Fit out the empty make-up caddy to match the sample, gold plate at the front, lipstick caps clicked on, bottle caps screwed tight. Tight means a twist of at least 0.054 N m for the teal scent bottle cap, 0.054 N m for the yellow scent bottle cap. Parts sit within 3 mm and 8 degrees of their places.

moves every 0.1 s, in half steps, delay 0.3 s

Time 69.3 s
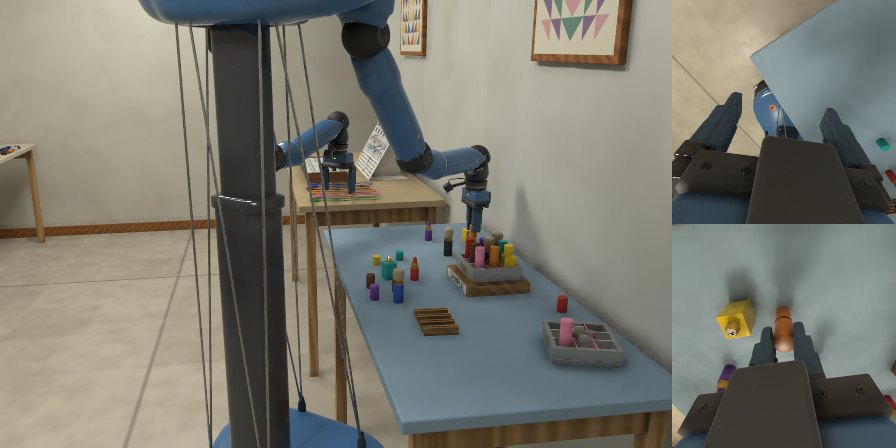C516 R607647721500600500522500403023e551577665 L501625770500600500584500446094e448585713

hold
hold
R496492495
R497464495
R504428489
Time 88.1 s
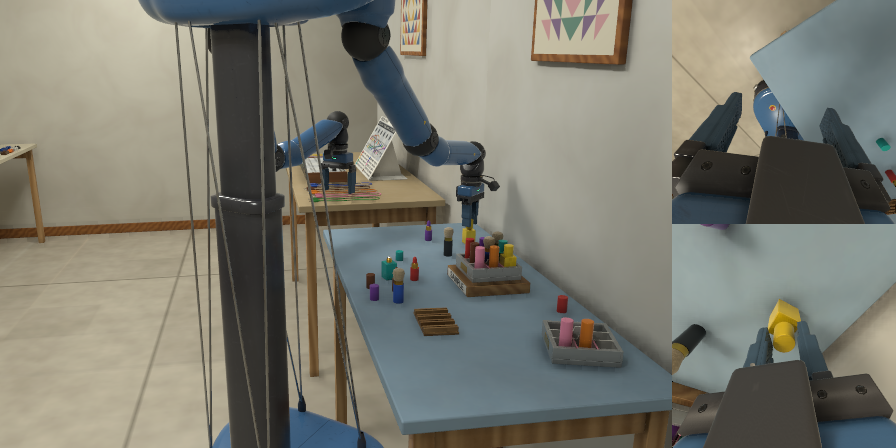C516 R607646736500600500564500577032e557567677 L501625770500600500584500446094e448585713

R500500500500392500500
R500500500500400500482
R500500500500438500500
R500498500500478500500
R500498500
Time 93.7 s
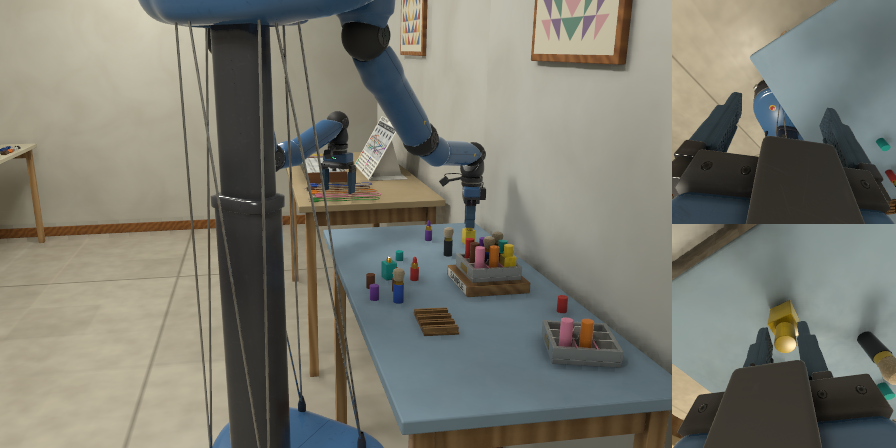C516 R607647736500600500496500400032e557567677 L501625770500600500584500446094e448585713

R500498500500390500500
R499500498500392500500
R499500498500392500500
R500500500500390500500
R500500500500390500500
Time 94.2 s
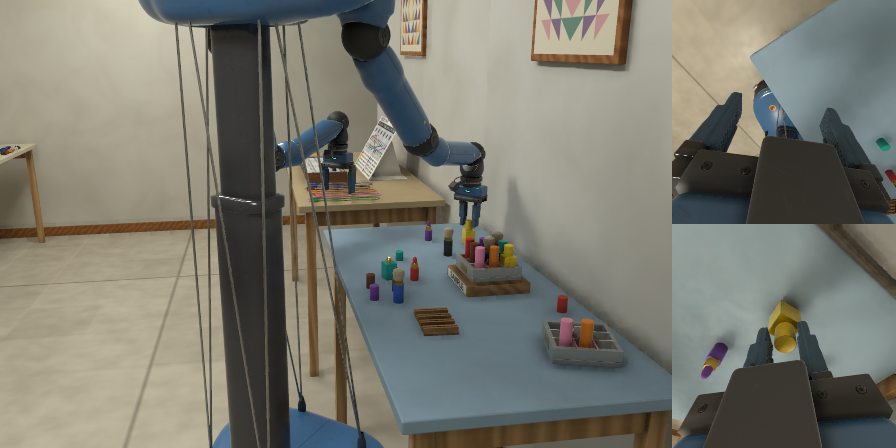C516 R607647736500600500584500446032e557567677 L501625770500600500584500446094e448585713

R500500500500392500500
R499498498500392500500
R500498500500392500500
R500500500500390500500
R500500500500390500500
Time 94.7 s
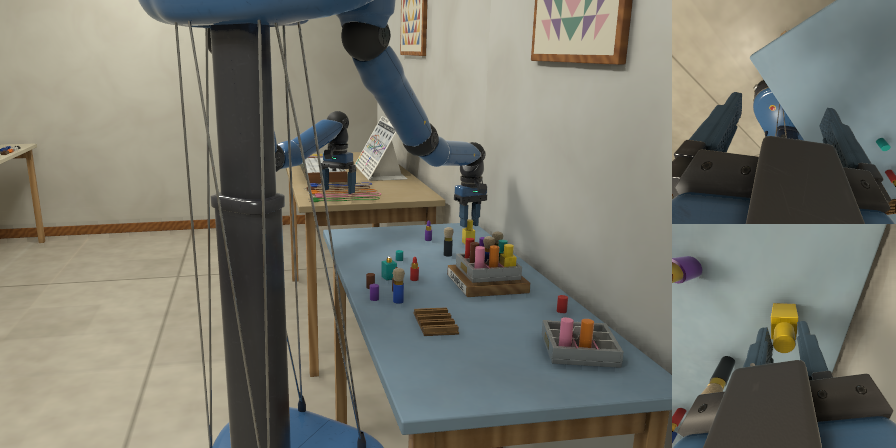C516 R607647736500600500590500545032e557567678 L501625770500600500584500446094e448585713

R499500498500392500500
R497500499500392500500
R498498501500390500500
R500498500500398500482
R500498500501438502500
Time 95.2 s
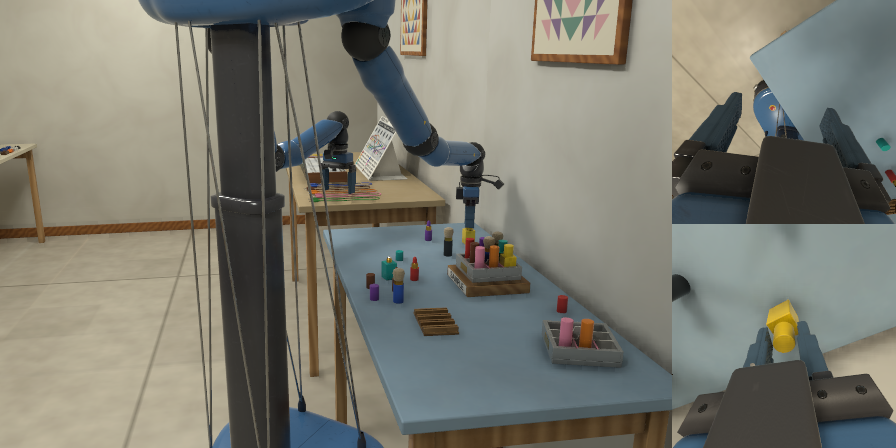C516 R607647736500600499507501600032e557567677 L501625770500600500584500446094e448585713

R500500500501478502500
hold
hold
hold
R499500498500508500500
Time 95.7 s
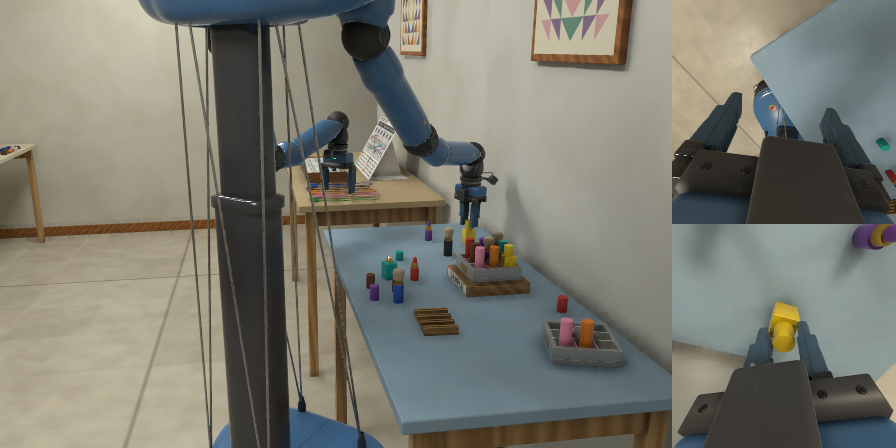C516 R607647736500600500441500581027e557567677 L501625770500600500584500446094e448585713

R499504498500550500500
R498506496499592498500
R498508496499612498500
R498508496500616500500
R498508496498616501500
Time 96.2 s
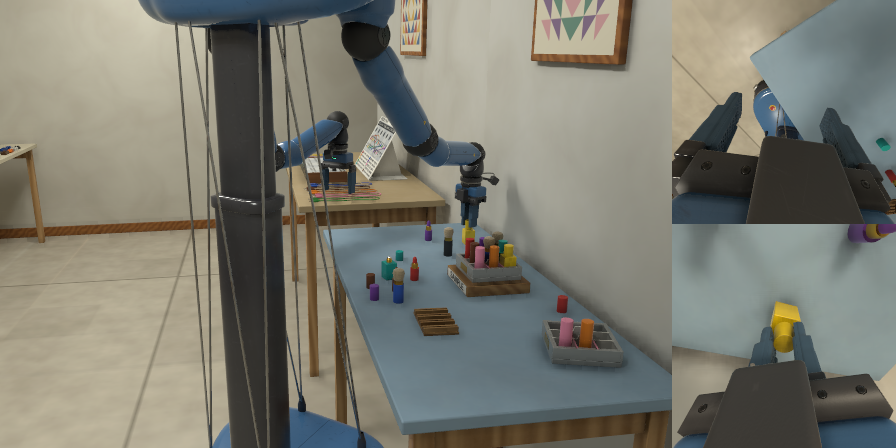C516 R607647736500600500455500589023e557567677 L501625770500600500584500446094e448585713

R498508496498616501500
R498508496498616501500
R498508496500618500500
R498508496500618500500
R498508496498616501500
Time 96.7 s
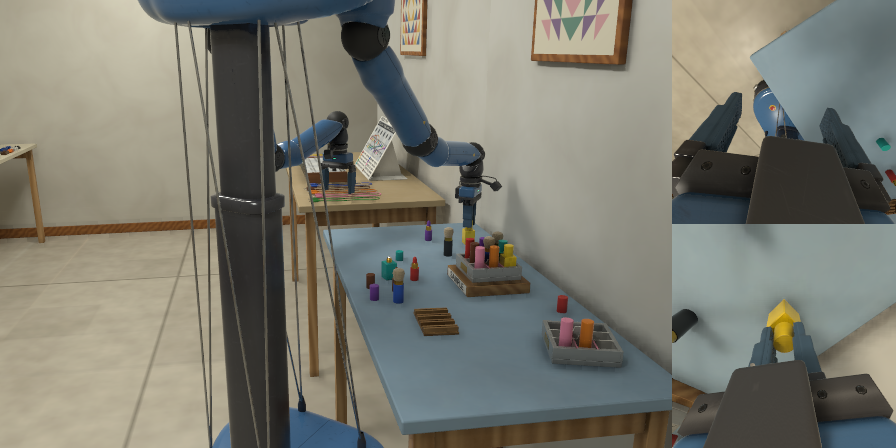C516 R607647736500600500557500582023e557567677 L501625770500600500584500446094e448585713

R498508496499616503500
R498508496499616503500
R498508496498616501500
R496508497500618500500
R496508497500618500500
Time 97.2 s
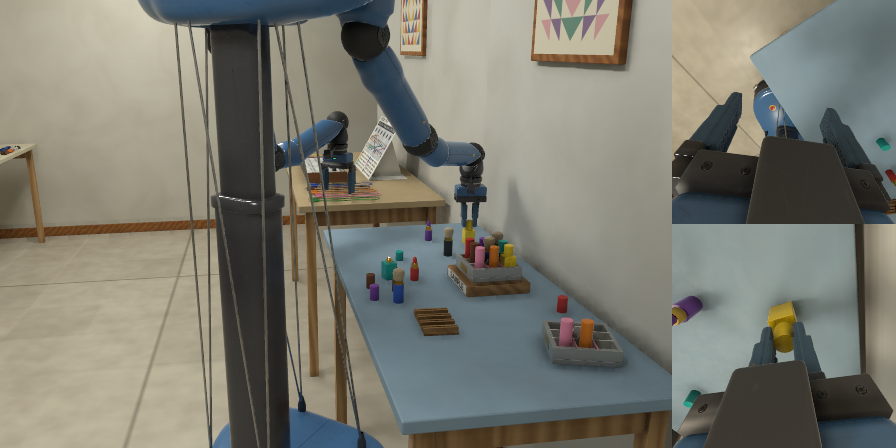C516 R607647736500600500600500498023e557567677 L501625770500600500584500446094e448585713

R498508496501616502500
R498508496501616502500
R496508497499616503500
R496508497498616501500
R496508497500616500500
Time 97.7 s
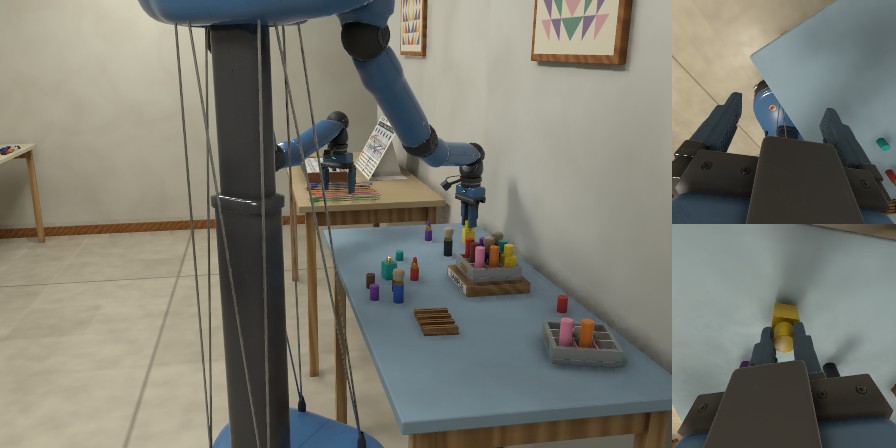C516 R607647736500600501533500406023e556567677 L501625770500600500584500446094e448585713

R496508497501616502500
R499508498501618502500
R499508498500618500500
R497508499500616500500
R499508498500616500500
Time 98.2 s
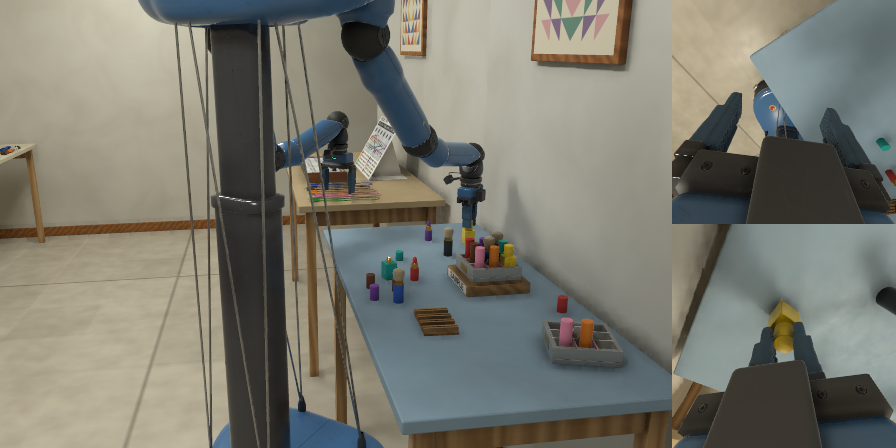C516 R607647736500600500432501427023e556567677 L501625770500600500584500446094e448585713

R499508498500610500514
R499504498500580500509
R500502500500544500500
R500500500500518500500
hold
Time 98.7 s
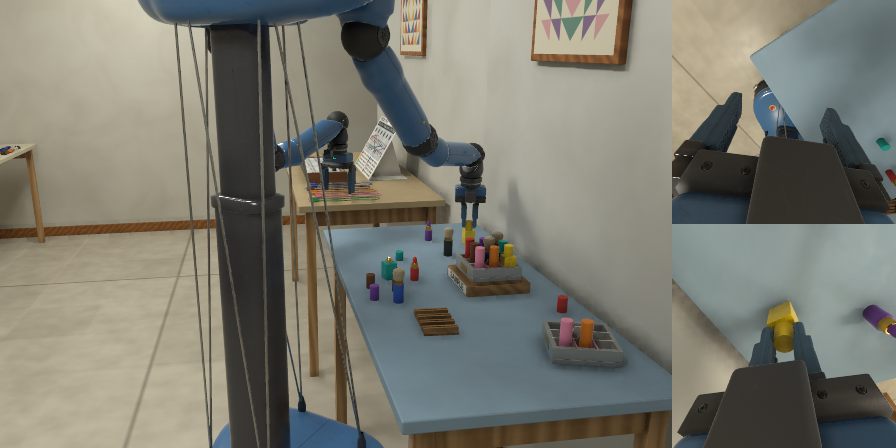C516 R607647736500600500403500526023e557567677 L501625770500600500584500446094e448585713

R500500500
hold
hold
hold
R500500500500454500500
R500500500500406500500
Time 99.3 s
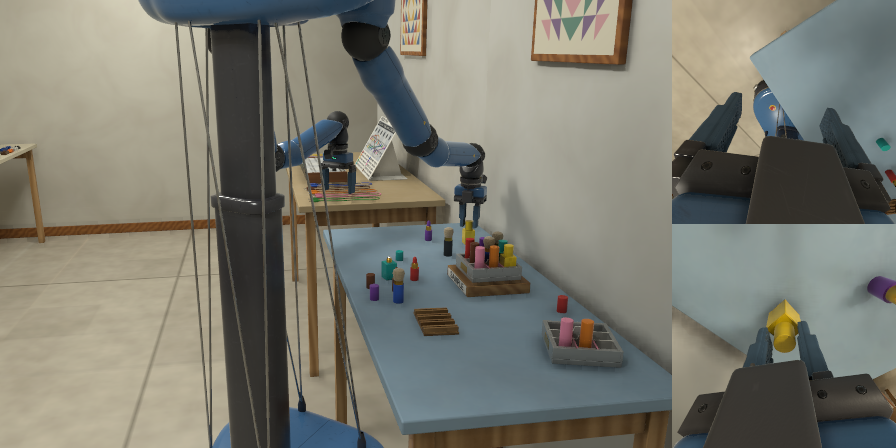C516 R607647736500600500410500545032e557567677 L501625770500600500584500446094e448585713

R500498500500388500500
R499498498500388500500
R499500498500388500500
R500500500500386500500
R500500500500386500500
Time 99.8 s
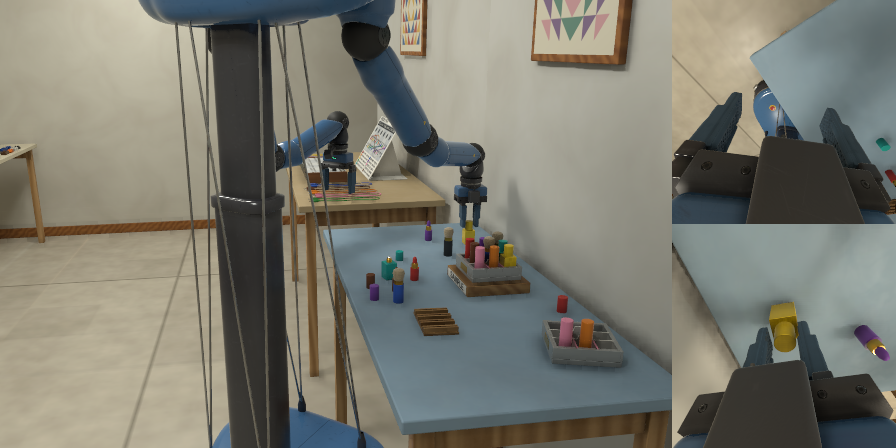C516 R607647736500600500402500479032e557567677 L501625770500600500584500446094e448585713

R498500501500388500500
R498500501500388500500
R500498500500388500500
R499498498500386500500
R499500498500386500500
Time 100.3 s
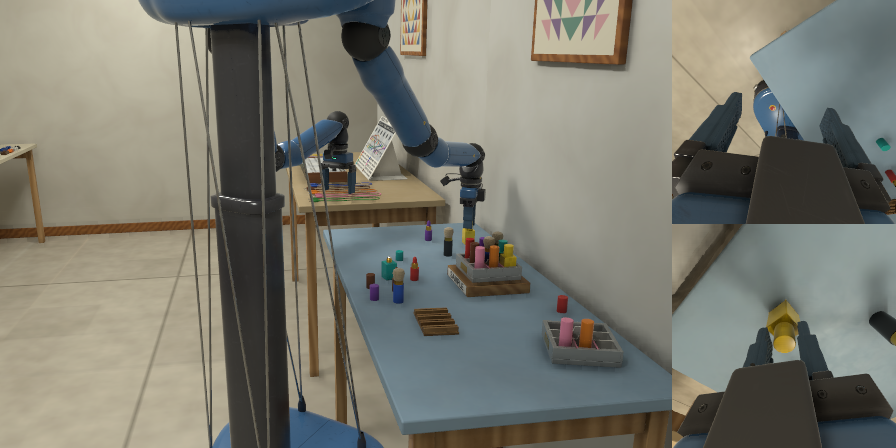C516 R607647736500600500471500404032e556567677 L501625770500600500584500446094e448585713

R499500498500388500500
R500498500500388500500
R500500500500388500500
R500500500500396500482
R500500500500434500500
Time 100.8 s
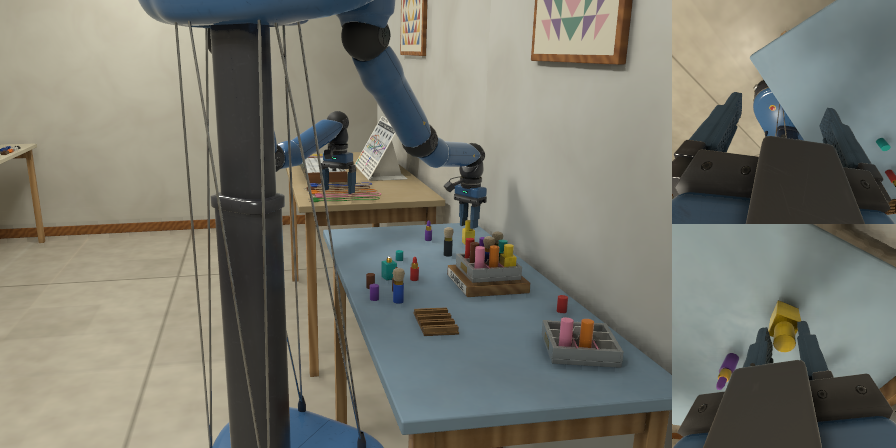C516 R607647736500600500570500429032e556567677 L501625770500600500584500446094e448585713

hold
hold
R499500498500508500500
R498504496500548500500
R496510495500590500500
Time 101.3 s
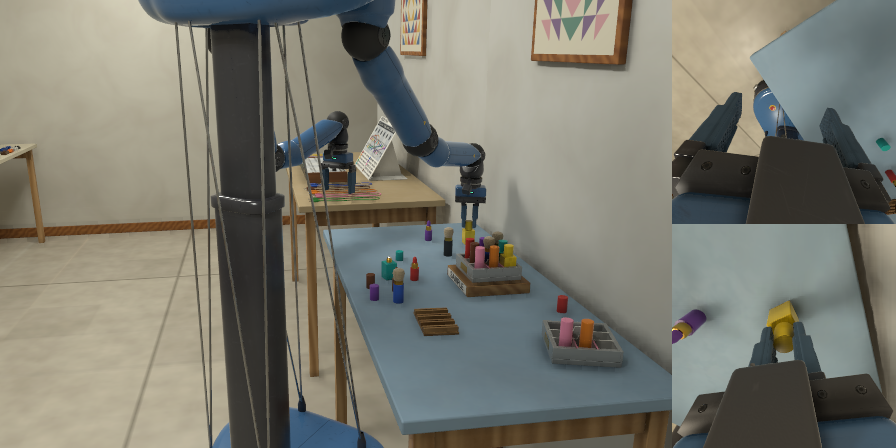C516 R607647736500600500598500482023e557567677 L501625770500600500584500446094e448585713

R495516494498608501500
R495520494498614501500
R494520492498614501500
R494520492499614503500
R495520494499614503500
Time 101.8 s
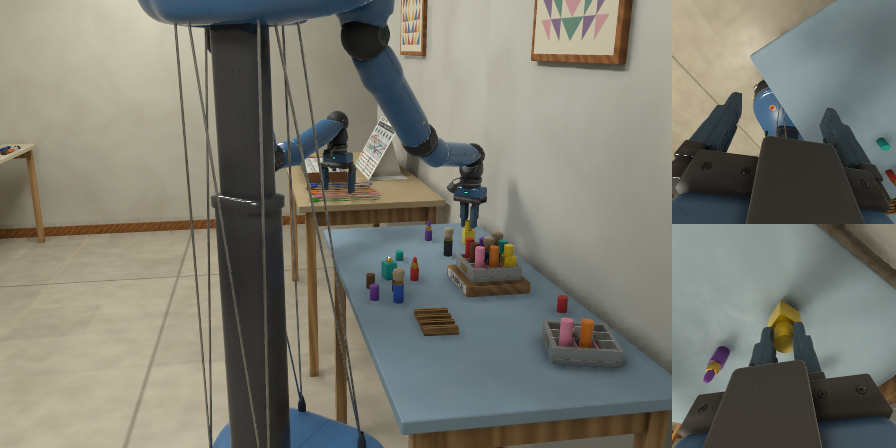C516 R607648736500600501574500433023e557567677 L501624770500600500584500446094e448584713

R495520494499614503500
R495520494499614503500
R495520494499614503500
R495520494499614503500
R495520494499614503500
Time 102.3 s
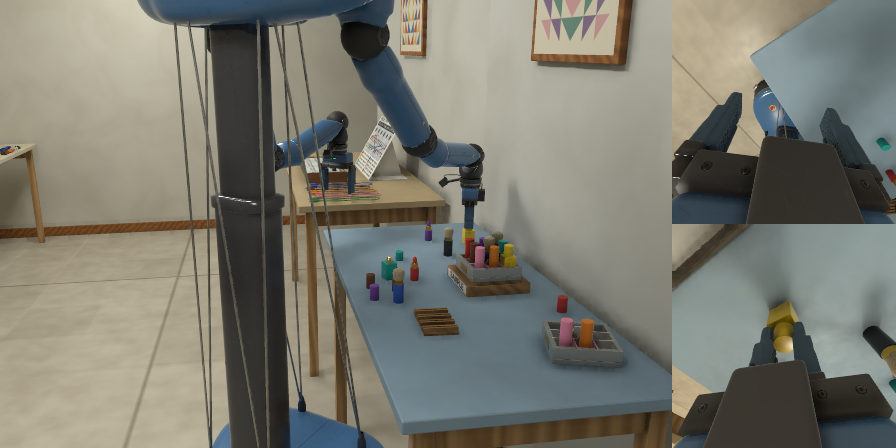C516 R607648736501600501467501406023e556567677 L501625770500600500584500446094e448585713

R494520492499614503500
R494520492499616503500
R493520495499616503500
R496520495498606501500
R496518495498566501500
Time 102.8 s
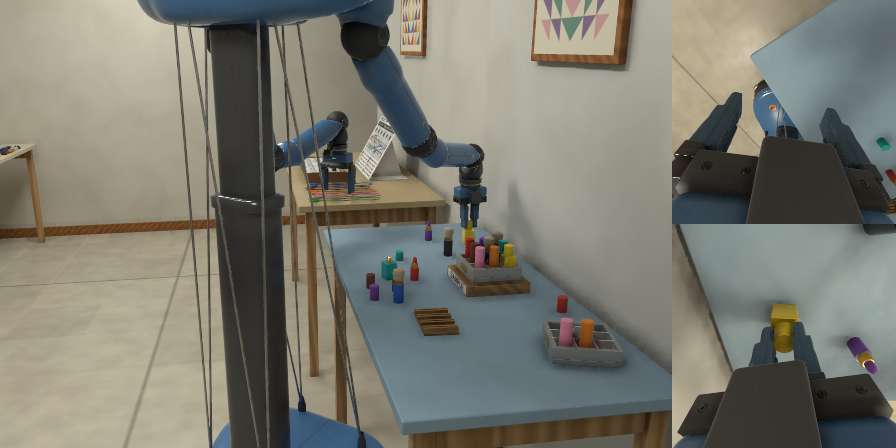C516 R607648736501600501404501474023e556568677 L501624770500600500584500446094e448585713

R497518495499524503500
R498518496499506503500
hold
R496516497
R496498495
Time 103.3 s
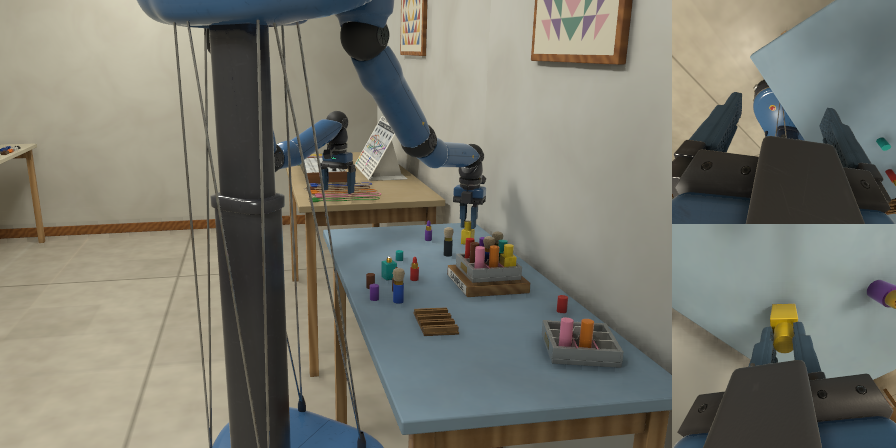C516 R606648735500600501410500544023e556568677 L501624770500600500584500446094e448585713

R496472495498500501500
R496436502500494500500
R485410505500484500500
R462400514500464500500
R442402522498442501500
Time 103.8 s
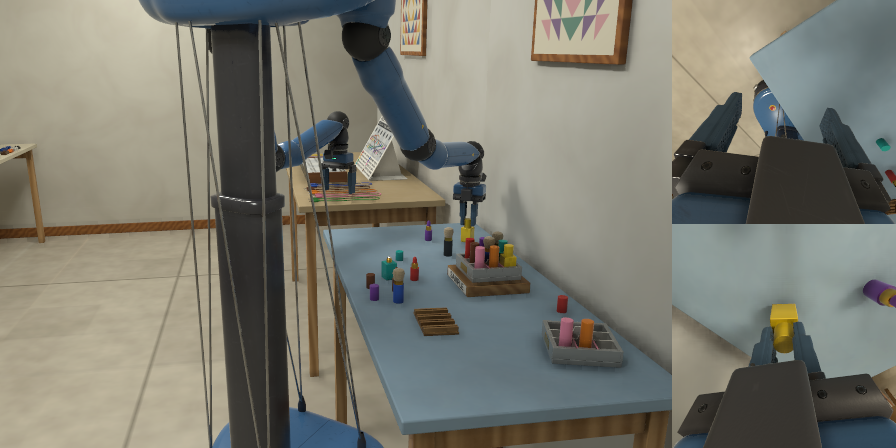C516 R606644735500600500410500544023e555570675 L502625770500600500584500446094e448585713

R433404526498432501500
R434410525498434501500
R453436518498454501500
R476464510499474503500
R490484503501488502500
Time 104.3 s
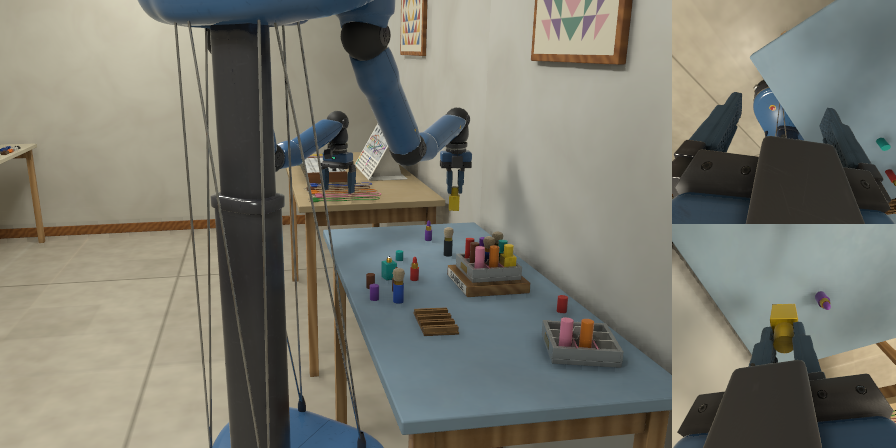C516 R593617740501600500400501501023e548573675 L501624770500600500584500446094e448585713

hold
hold
hold
hold
B496496493
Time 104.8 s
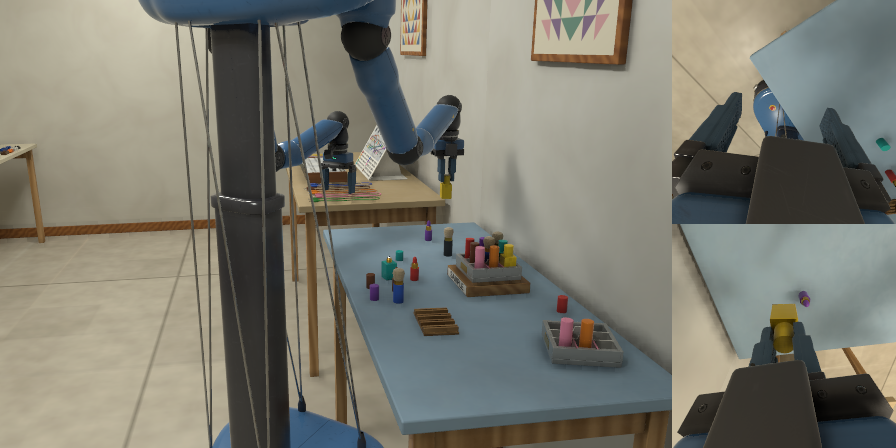C516 R588611742500600500401500483023e546573676 L501625770500600500584500446094e448585713

B490488481
B483480469
R506498488 B476474459
B471469450
B468466445
B468466445
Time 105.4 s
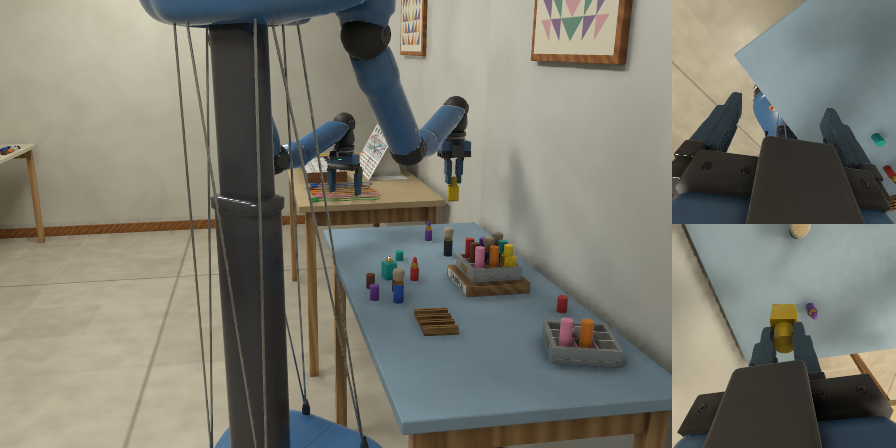C516 R594611731500600499401500488023e550573666 L509625763500600499581499441094e454585708

B470469448
B474473453
B479477461
B485483473
B492491486
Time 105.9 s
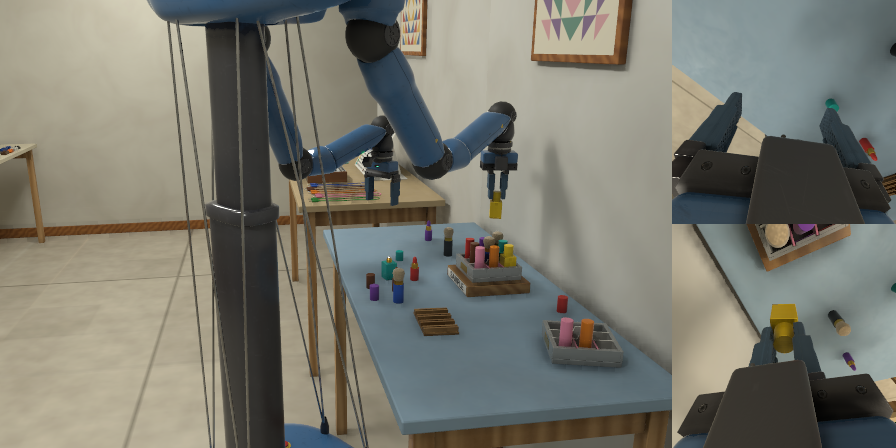C516 R614611676500600501400500508023e557573624 L537624725500600500568500426094e471585684

hold
hold
hold
hold
hold
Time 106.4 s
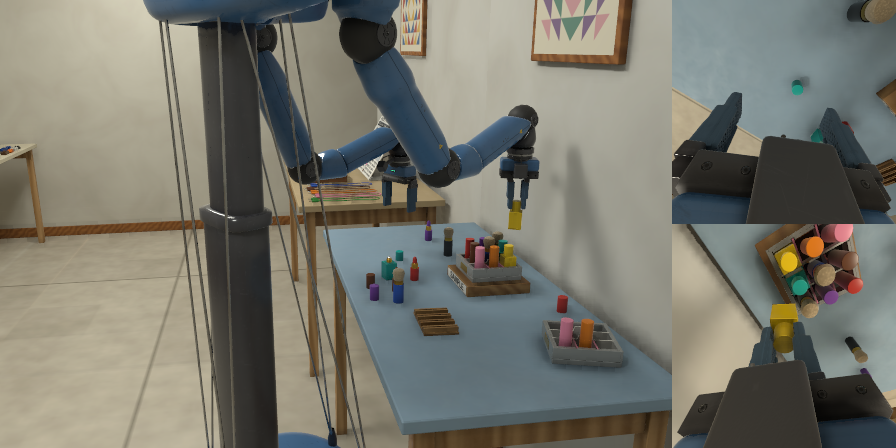C516 R619611652500600501401500517023e557573606 L546624708500600500561501421094e477585673

hold
hold
hold
hold
R513520494500494500500 L484496512
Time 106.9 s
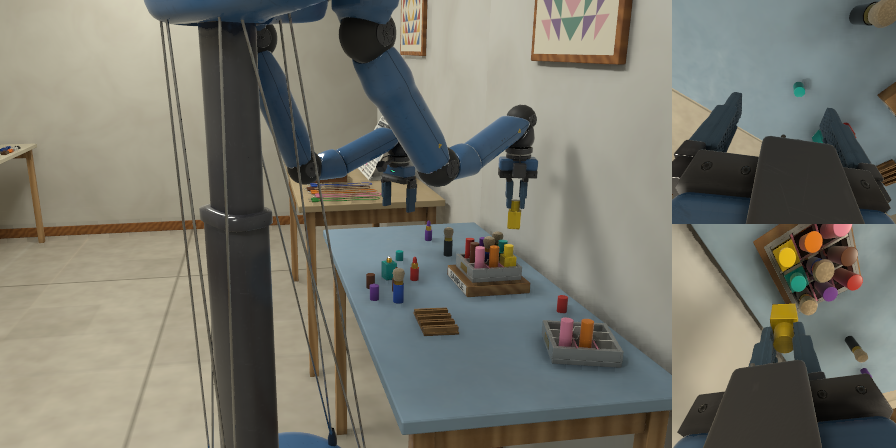C516 R618611654500600500401500517023e557573606 L546625709500600500561500421094e477585673

R529538477500484500500 L464492522
R540536445500472500500 L437494535
R545524414500460500500 L413498551
R539512392500452500500 L396500561
R529502381499450498500 L389500565
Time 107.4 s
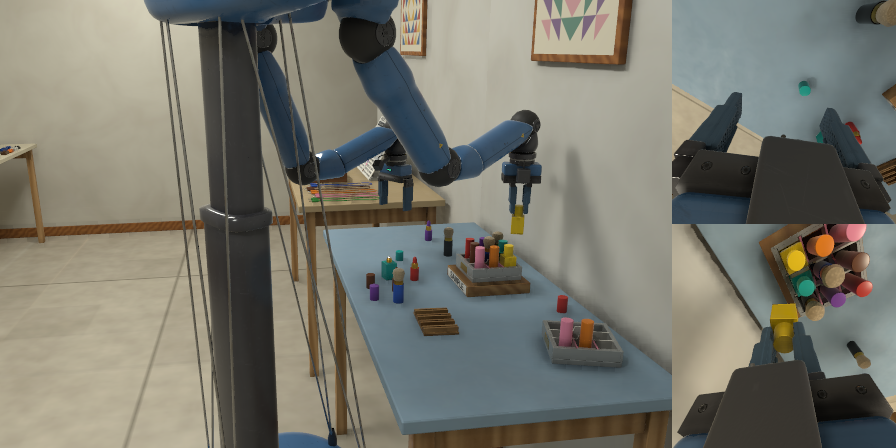C516 R622615652500600500401500511023e558572605 L542624712500600500561500421094e475585673

R519498378499450498500 L388500567
R514498378500448500500 L390500567
R511498377500448500500 L394500565
R509500376498448501500 L403500560
R507500377498448501500 L426502545
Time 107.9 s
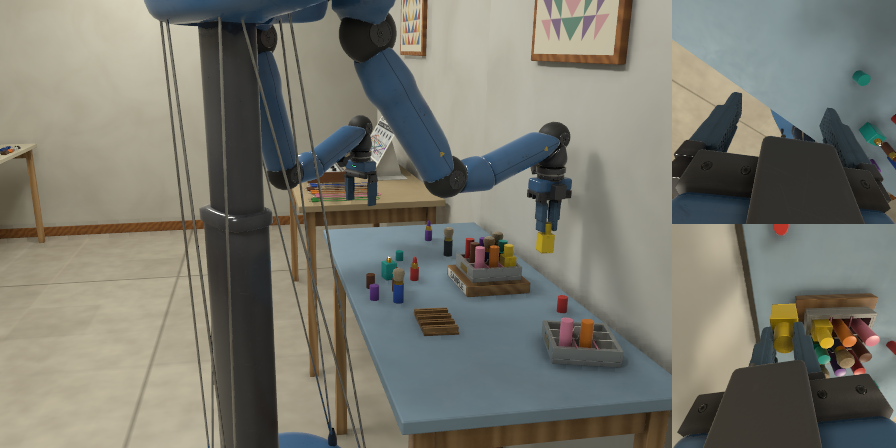C516 R631619623500600500405500468023e559577592 L515624728501600499561499421094e463588673

R504500376498448501500 L453504527
R504498376499448498500 L477504513
R502498377499450498500
R500500376498450501500
R500500376498448501500
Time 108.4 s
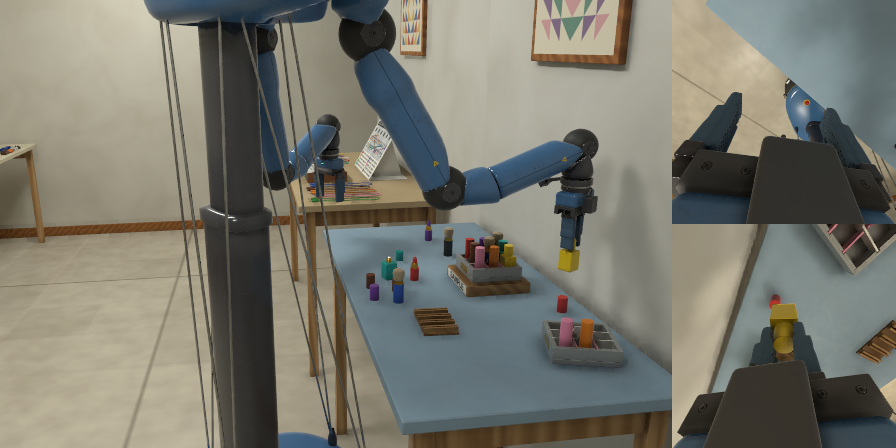C516 R633619592500600501428500430023e557580578 L494624741501600499561499421094e457589674

R501500377498448501500
R498506381499450498500
R497522397499456498500
R499540420498466501500
R500548453498480501500
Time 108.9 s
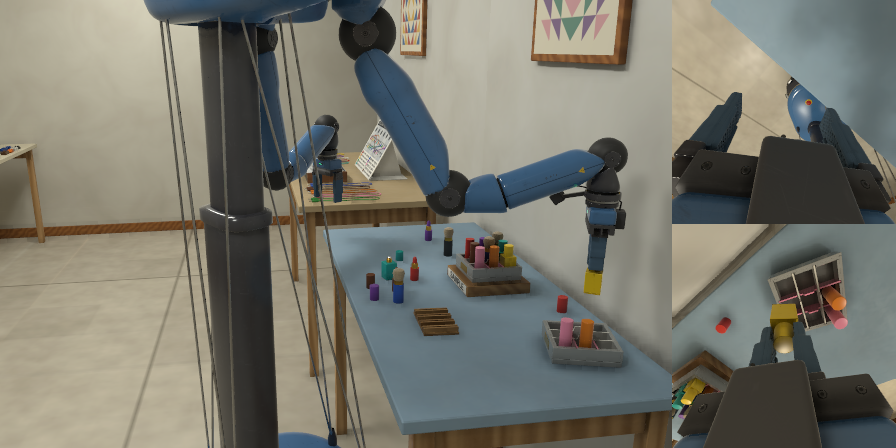C516 R634619558500600501469501405023e557580566 L492624742500600500561500421094e457589674

R499550480
R501546497499498498500
R501536502
R499520503
hold
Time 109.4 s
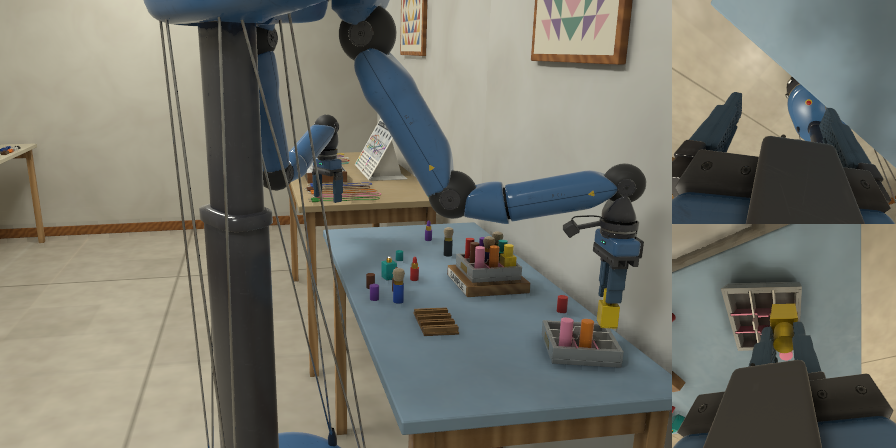C516 R633629536499600500500500400023e557579559 L492624742500600500561500421094e457589674

hold
hold
R500498500
hold
R501498497
hold
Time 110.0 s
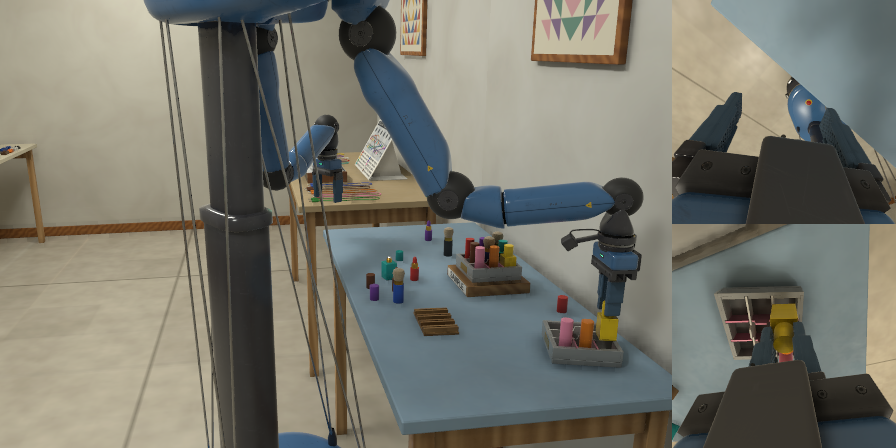C516 R633635536500600500500500400023e557579560 L492624742500600500561500421094e457589674

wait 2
R498504501500498500500
R498510501
R498516501
R500520500
R500522500
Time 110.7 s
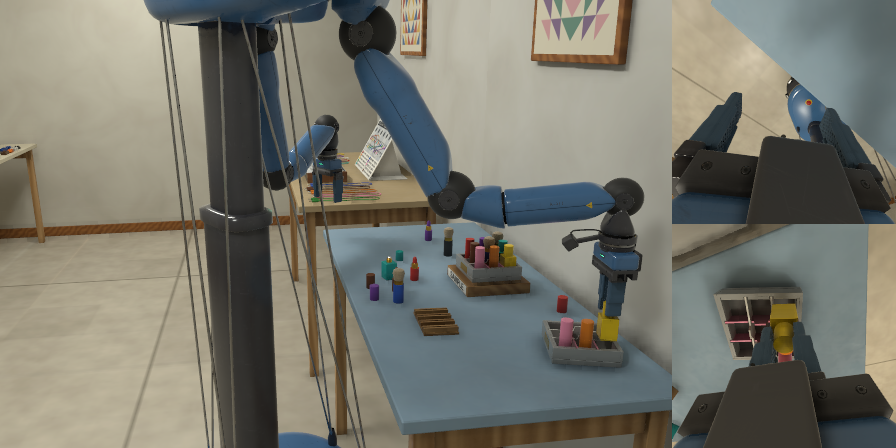C516 R633635536500600500500500400023e557579559 L492624742500600500561500421094e457589674

R500520500
R499520498
R497520499
R500516500
R500512500
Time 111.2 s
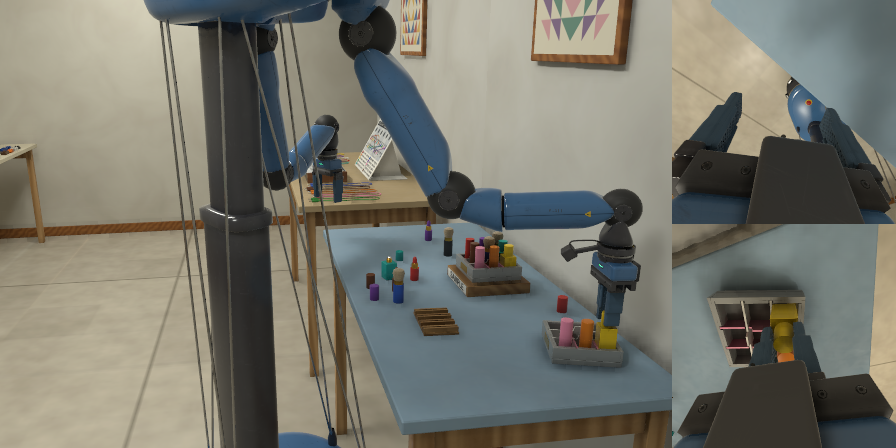C516 R633640536500600500501500400023e557579560 L492624742500600500561500421094e457589674

R500506500
hold
hold
R500502500500500500514
R500502500500500500506
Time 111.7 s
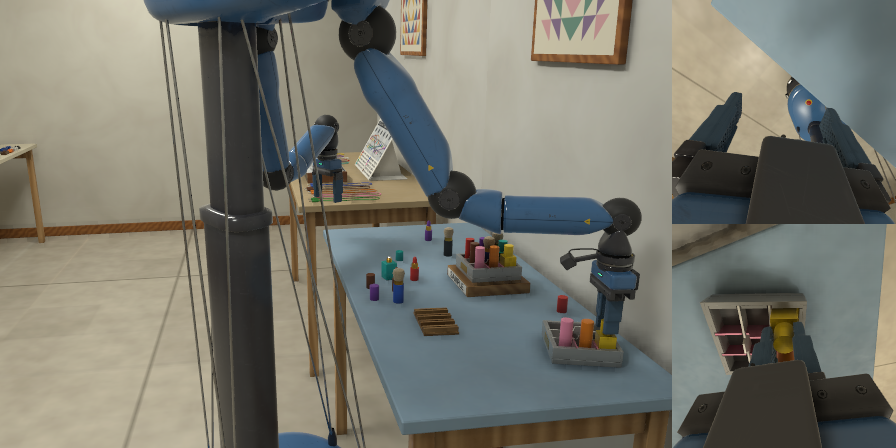C516 R633644536500600500501500400023e557579559 L492624742500600500561500421094e457589674

hold
hold
R498488501
R498466501
R495450507500496500513
R485444519500488500500
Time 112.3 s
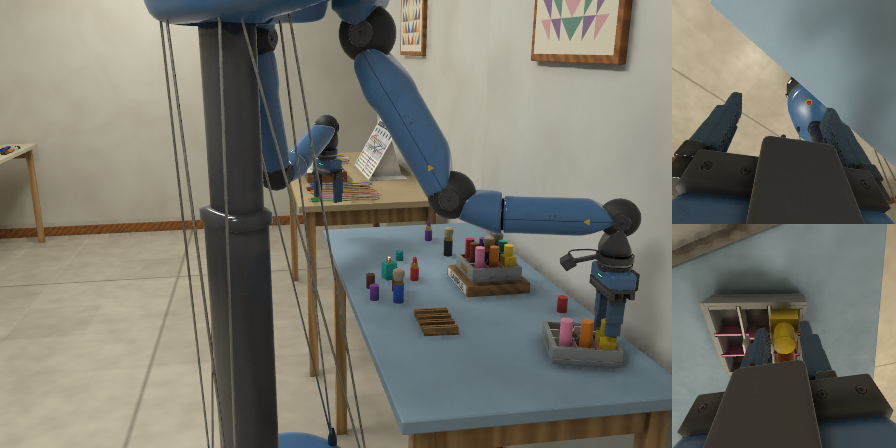C516 R633645536500600500501500400037e557579559 L492625742500600500561500421094e457589674

R468458540500478500500
R448482567501464502500
R434496588501454502500
R425500598500450500500
R424502601500448500500
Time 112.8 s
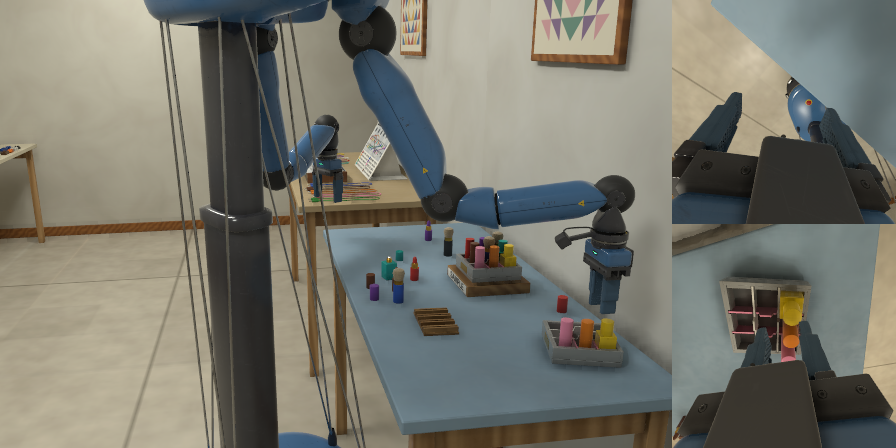C516 R629633540501600500510500400042e552582562 L492624742500600500561500421094e457589674

R425502603501446502500
R428500604501446502500
R429502606501446502500
R430502607501446502500
R432502608501446502500
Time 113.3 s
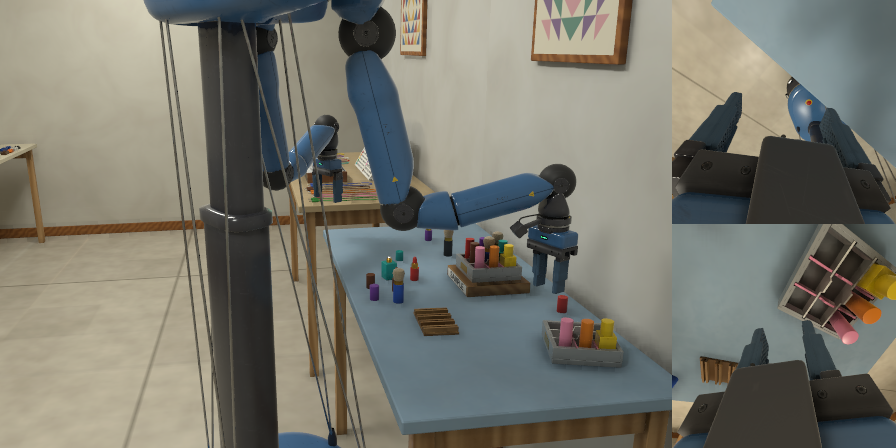C516 R612633563500600500549499413042e532589572 L492625742500600500561500421094e457589674

R435500609502446499500
R435500609503448501500
R436502611501446502500
R439502612501446502500
R440502611503446501500
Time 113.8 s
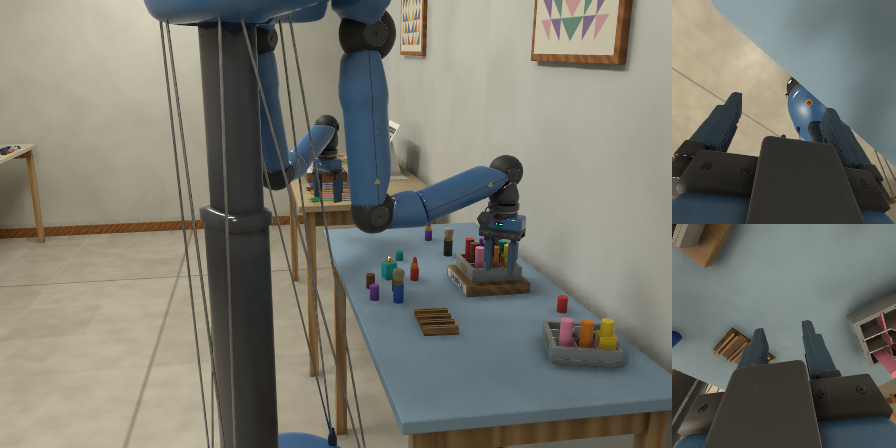C516 R592633595501600499588499452042e517590573 L492625742500600500561500421094e457589674

R441500613503446501500
R442500615503446501500
R445500616501448502500
R448500617501448502500
R448500618503446501500
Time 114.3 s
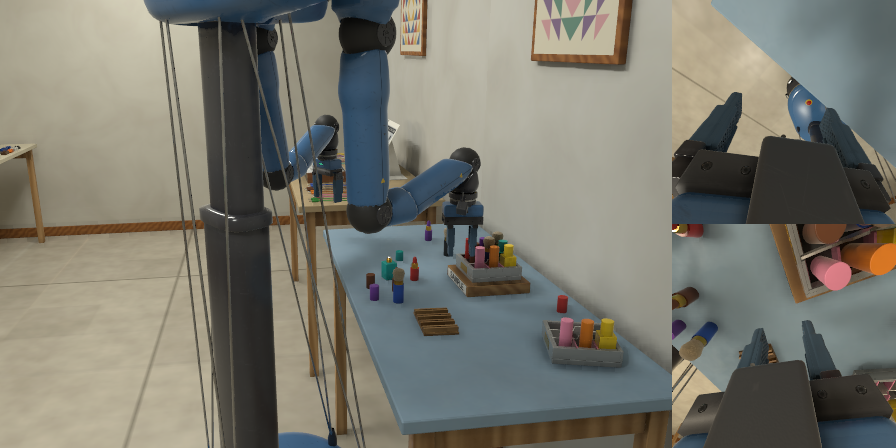C516 R575633625500600499600500501042e516590574 L492624742500600500561500421094e457589674

R450500617503446501500
R451500619501446502500
R452508621501446502500
R454522620503446501500
R457542614503450501500
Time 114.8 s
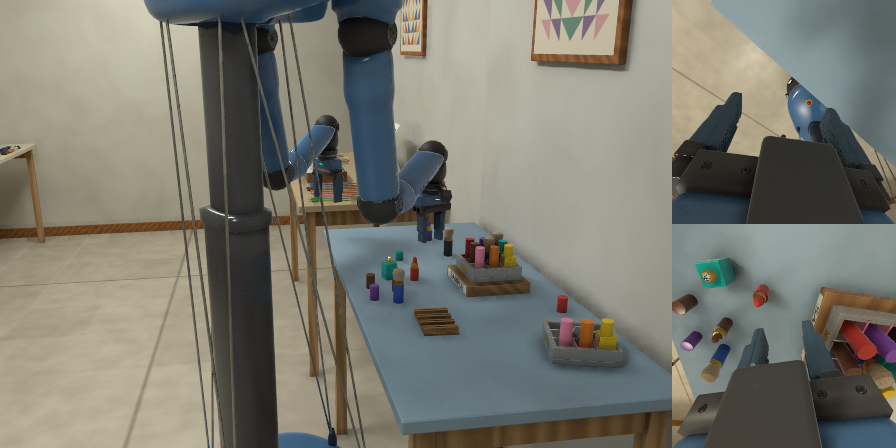C516 R562633654500600499590500545042e523589588 L492624742500600500561500421094e457589674

R464562604502454499500
R470568590502460499500
R479558566503470501500
R485542543503482501500
R492522520
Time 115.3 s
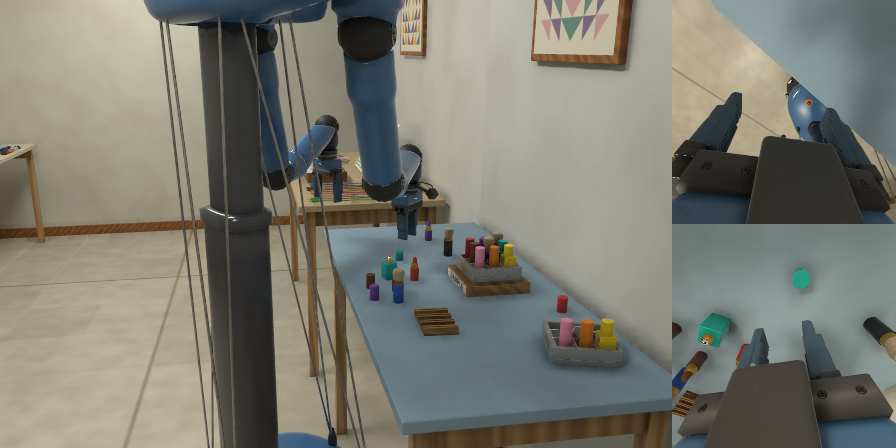C516 R549642688500600499555501584042e526581612 L492624742500600500561500421094e457589674

R498506505502498499500
hold
L500498500
hold
hold
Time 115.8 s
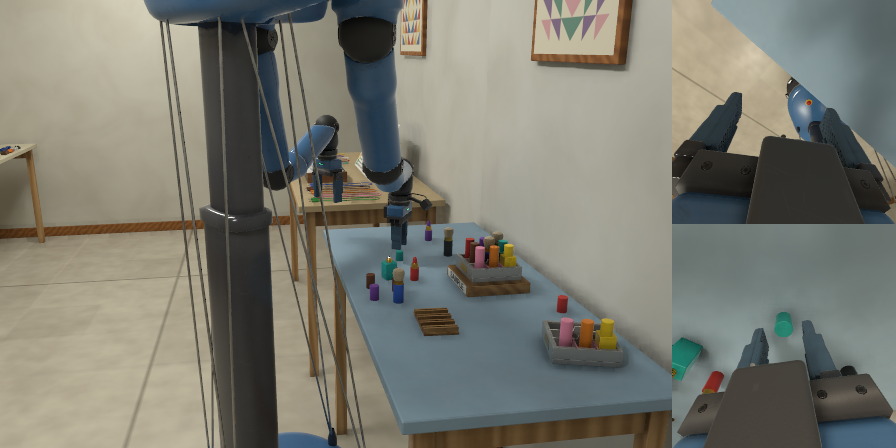C516 R546651698500600500541500591042e527575622 L492625742500600500561500421094e457589674

hold
R500500500
hold
R500500500
hold
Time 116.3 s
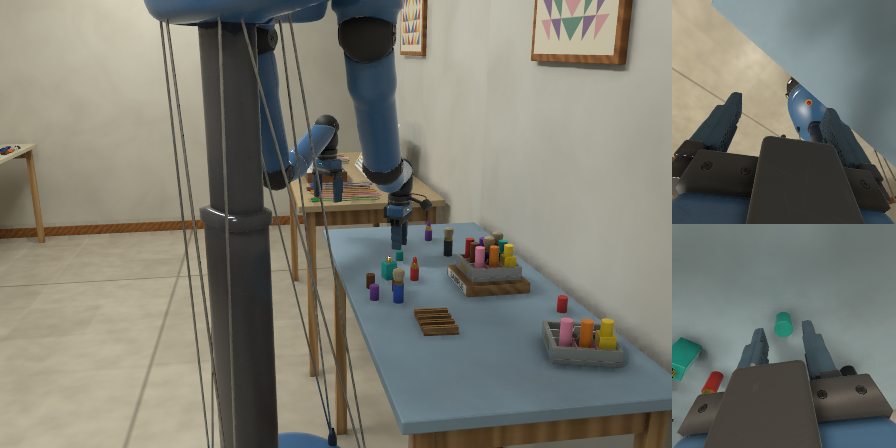C516 R546652698500600500541500591042e527575622 L492624742500600500561500421094e457589674

hold
R500508500
R501520497
R501528497
R500532500500500500472
R500526500
R500514500
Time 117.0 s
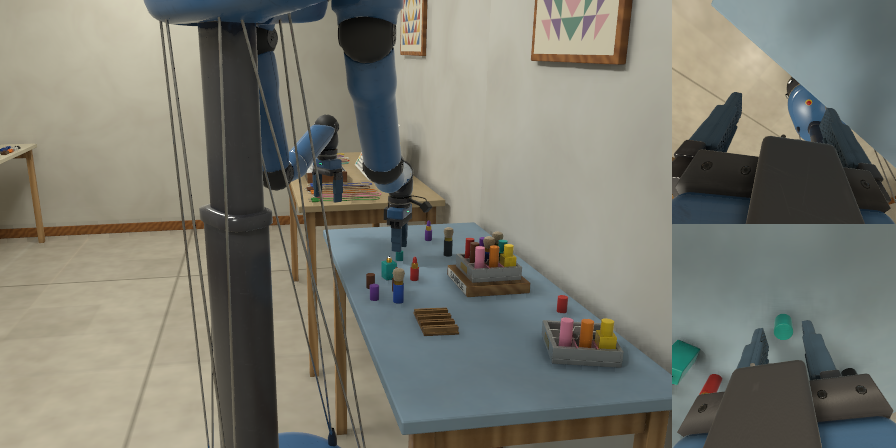C516 R546654698500600500541500591042e527574623 L492624742500600500561500421094e457589674

R500506500
hold
hold
hold
hold
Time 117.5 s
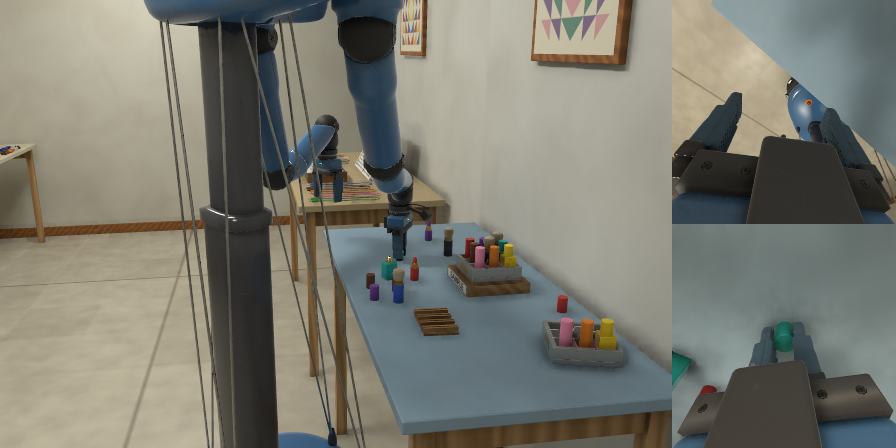C516 R546659698500600500541500591023e528572625 L492624742500600500561500421094e457589674

hold
R499480498500498500500
R498454496500494500500
R493428481500480500500
R488412461500460500500
R482424435498432501500
R474448415498410501500
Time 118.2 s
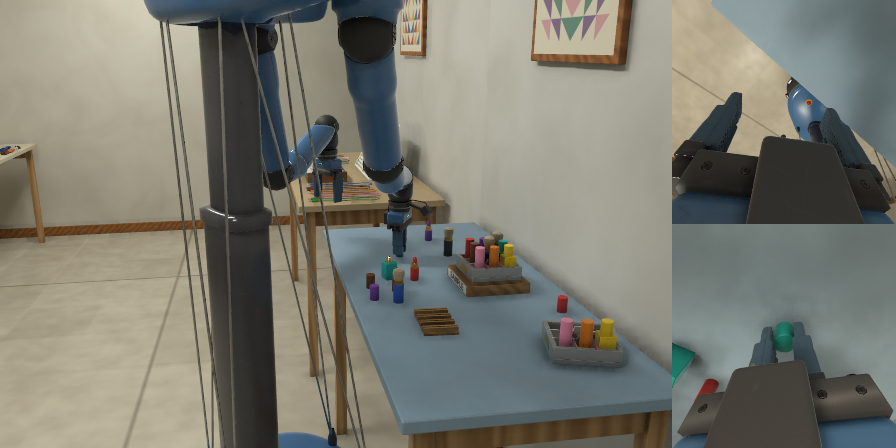C516 R546656698500600500540500592023e527574623 L492624742500600500561500421094e457589674

R471476403498398501500
R471494399498392501500
R472500405498398501500
R474504415498408501500
R481514438500432500500
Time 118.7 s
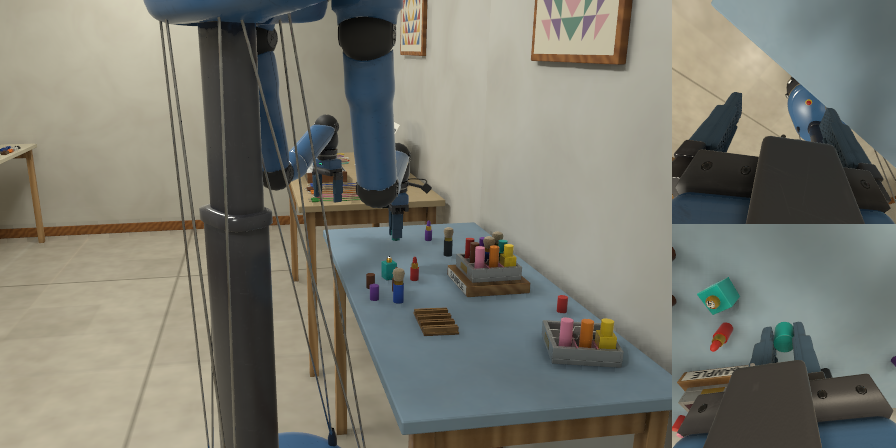C516 R542638682500600501484499599023e522585602 L492624742500600500561500421094e457589674

R489522463500458500500
R495516485500480500500
hold
hold
hold
